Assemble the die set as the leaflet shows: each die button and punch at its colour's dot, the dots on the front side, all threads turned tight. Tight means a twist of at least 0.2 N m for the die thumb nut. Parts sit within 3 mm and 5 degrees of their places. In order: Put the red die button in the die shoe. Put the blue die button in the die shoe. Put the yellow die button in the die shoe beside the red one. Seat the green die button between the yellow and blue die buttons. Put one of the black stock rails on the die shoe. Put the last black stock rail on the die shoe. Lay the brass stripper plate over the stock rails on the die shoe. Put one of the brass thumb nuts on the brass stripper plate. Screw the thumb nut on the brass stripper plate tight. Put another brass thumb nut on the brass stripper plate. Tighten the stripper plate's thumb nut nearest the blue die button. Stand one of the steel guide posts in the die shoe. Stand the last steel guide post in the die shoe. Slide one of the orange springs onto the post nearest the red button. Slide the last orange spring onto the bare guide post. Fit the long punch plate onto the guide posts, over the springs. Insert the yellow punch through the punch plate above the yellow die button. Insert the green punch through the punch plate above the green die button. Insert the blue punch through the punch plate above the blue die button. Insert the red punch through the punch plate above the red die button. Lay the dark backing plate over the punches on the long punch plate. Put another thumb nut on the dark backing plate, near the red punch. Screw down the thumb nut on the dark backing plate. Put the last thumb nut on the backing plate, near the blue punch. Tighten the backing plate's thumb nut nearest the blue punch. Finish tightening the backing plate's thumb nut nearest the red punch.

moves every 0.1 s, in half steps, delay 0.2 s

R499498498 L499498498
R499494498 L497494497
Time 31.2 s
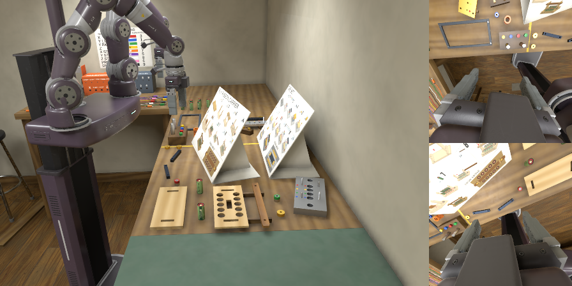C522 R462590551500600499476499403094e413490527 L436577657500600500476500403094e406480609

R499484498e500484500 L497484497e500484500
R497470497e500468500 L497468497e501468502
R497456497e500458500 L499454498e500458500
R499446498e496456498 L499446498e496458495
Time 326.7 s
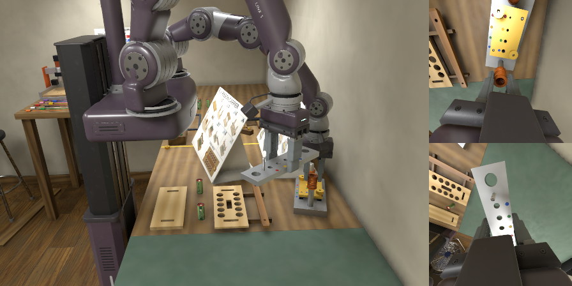C522 R534583416500600500564500423050e499466429 L571625477500600500597500476029e527519501

hold
hold
hold
L497520503
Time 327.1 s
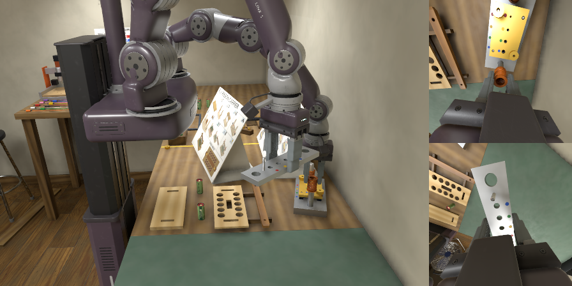C522 R534583416500600500564500423050e499466429 L571626477500600500597500476029e527520501

L497542503
L497554503
L497552503
L497540503
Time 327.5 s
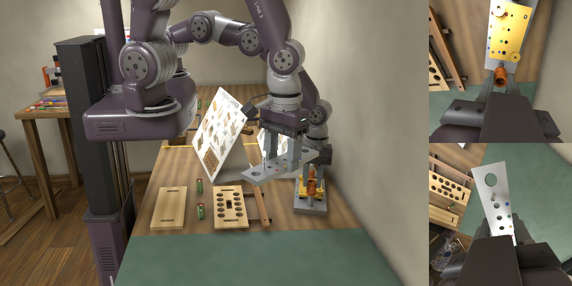C522 R534583416500600500564500423050e499466429 L571632477500600500597500476029e528528500

L497524503
L497512503
L498504501499500498510
L498500501497500500506
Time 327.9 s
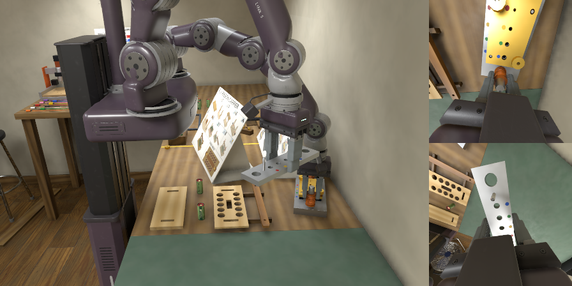C522 R534583416500600500564500423050e499466429 L571640477500600500597500476029e528534500

hold
L498500504500500500500
L498494504
L498476501
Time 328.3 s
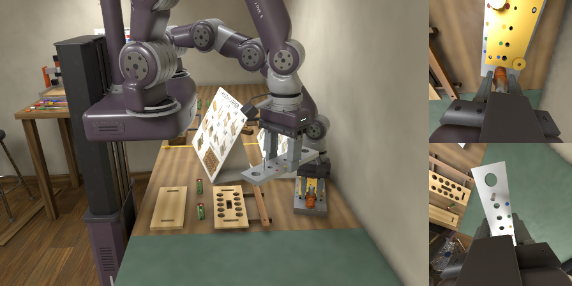C522 R534583416500600500564500423050e499466429 L571641477500600499597500476035e528534501

L498452501
L494424505
L489404515
L478400533
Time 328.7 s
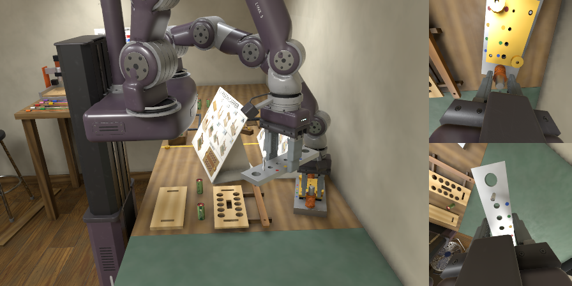C522 R534583416500600500564500423050e499466429 L571634477501600499597499475035e528525501

R497496505500502500500 L463408556501498502500
R502502519500514500500 L452416573
R510510534499528498500 L445418584501498502500
R519520554499544498500 L440422588
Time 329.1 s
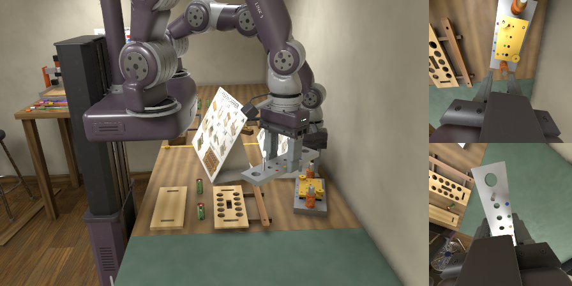C522 R534583417500600501562501422050e500466430 L565614485501600499597498476035e524501507

R527528574500560500500 L440422588501496504500
R532534585502572499500 L442422590
R534536589502576499500 L442422590503498503500
R533536590502576499500 L437426591503498503500
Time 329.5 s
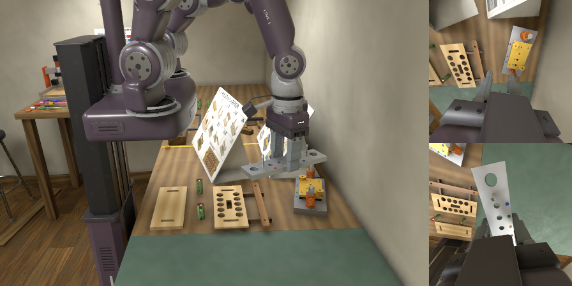C522 R539589429500600499529499404050e507471437 L553598503501600499598499478035e515481519

R531536588502576499500 L437430591501496502503
R531536588503576497500 L435448597
R533536590503576497500 L430468604503498503500
R534536591502578499500 L426484608503496503500
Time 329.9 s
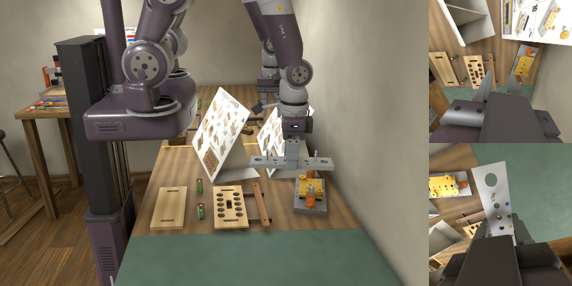C522 R546597447499600499473499404050e516479448 L541583522502600498598498480038e501467532

R535536590502578499500 L426494608
R534536589502578499500 L426500608503496503500
R533536587502576499500 L427500607
R534538589503578497500 L424500606504498502500
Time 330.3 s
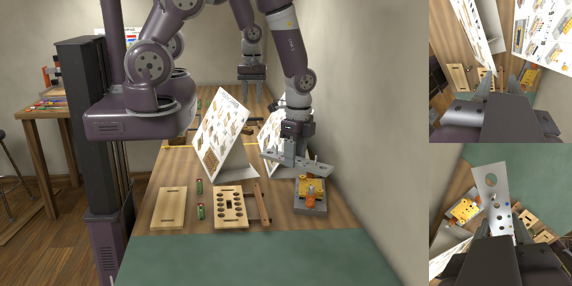C522 R554606466499600499425499434050e522489461 L526580545501600498598499482038e491462543

R533536587503576497500 L424498606504496502500
R533536584502574499500 L424498606
R531538578502570499500 L427500607503498503500
R524544561502554499500 L427506607503496503500
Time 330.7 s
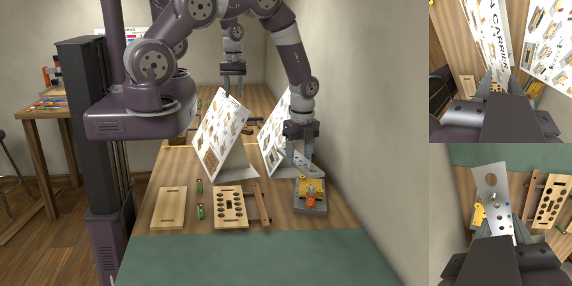C522 R562615485499600499401499486050e526501472 L511580567501600499599499485038e483461554

R517548543503538497500 L427514607
R509542524503522497500 L428530598504498502500
R502532509 L430544594504498502500
R500520500502502499500 L431556593504496502500
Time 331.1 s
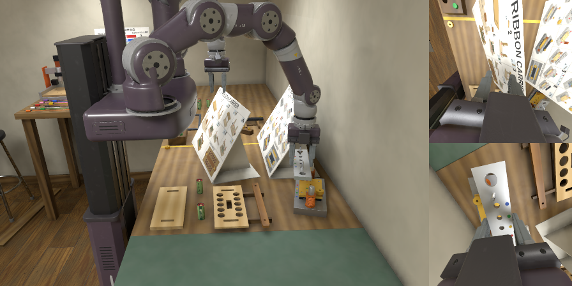C522 R566624497499600500402500520050e528511477 L498582588501600498599499486038e479463564

R500510500 L431560593
L434562593503498503500
L436562592503498503500
L436566589504496502500
